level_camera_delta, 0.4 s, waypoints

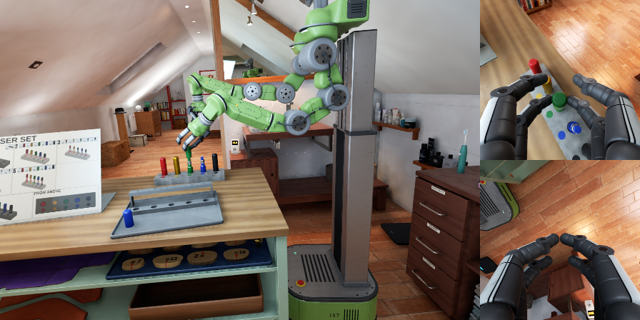R -230 194 1513, 2 99 11, -91 -3 42, 0, tips 18 -8 146, 18 8 147, -18 20 147, -18 -20 147. L -242 211 1122, -64 67 38, 52 1 85, 33, tips 18 25 147, 18 -25 146, -18 -18 148, -18 18 148. Base. Camera 369, -2 25 97, 100 7 0

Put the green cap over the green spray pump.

R499501500t500500500i500500500m500500501r500500500 L499523501500500500499i500500500m500509497r500490497 B500500500
